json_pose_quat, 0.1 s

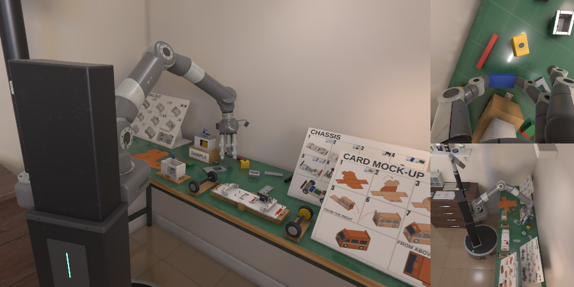R 631 -326 65, -1 -17 -98, -100 0 1, 49, tips 0 -38 176, 30 100 175, 0 34 178, -30 101 174. Base. Camera -641 -450 539, 93 15 -33, 19 -98 7
{"arm": {"position": [0.631, -0.326, 0.065], "rotation": [0.066, 0.703, -0.705, 0.058], "gripper": 0.049, "thumb": [0.000, -0.038, 0.176], "index": [0.030, 0.100, 0.175], "middle": [0.000, 0.034, 0.178], "ring": [-0.030, 0.101, 0.174]}, "base": [0.000, 0.000, 0.000]}

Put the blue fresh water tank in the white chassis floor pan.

{"arm": {"position": [0.631, -0.326, 0.064], "rotation": [0.066, 0.704, -0.704, 0.057], "gripper": 0.034, "thumb": [0.000, -0.033, 0.175], "index": [0.030, 0.098, 0.175], "middle": [0.000, 0.026, 0.176], "ring": [-0.030, 0.097, 0.176]}}
